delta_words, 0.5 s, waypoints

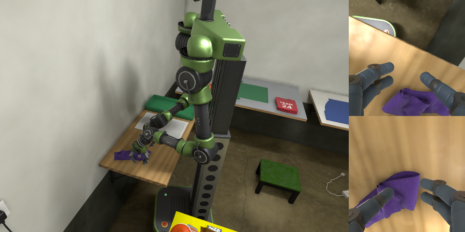R -112 1064 1179, -7 100 4, 90 8 -42, 40, tips 0 -29 146, 12 28 147, -12 28 146. L -146 1056 994, 0 100 0, -100 0 -3, 40, tips 0 29 145, 12 -28 147, -12 -28 146. Base. Camera 1959, 4 57 82, 100 -7 0

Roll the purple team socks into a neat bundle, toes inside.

R left 13 down 70 near 43 cw 1 open 1t500500500i500499500m500500501 L right 20 up 7 near 50 ccw 2 open 1t500501500i500500500m500499500 B500500500
